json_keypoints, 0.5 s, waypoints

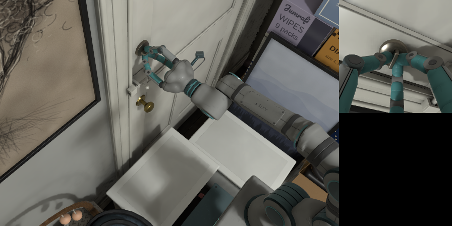R 670 -43 1237, 100 -1 0, 0 13 -99, 6, tips 0 -17 178, 9 7 176, -5 8 178. Camera 229 500 2054, 25 -44 -86, -76 -64 11
{"arm": {"points": [550.2, -41.2, 1237.1, 670.1, -44.2, 1250.1, 670.2, -40.9, 1224.6], "thumb": [0.0, -16.6, 178.4], "index": [9.5, 6.7, 176.5], "middle": [-5.4, 8.0, 178.5]}}

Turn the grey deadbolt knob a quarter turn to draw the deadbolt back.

{"arm": {"points": [550.0, -42.0, 1236.6, 669.9, -47.0, 1263.0, 670.0, -40.3, 1210.2], "thumb": [0.0, -25.5, 179.0], "index": [20.8, 11.9, 178.1], "middle": [-26.4, 14.8, 177.9]}}
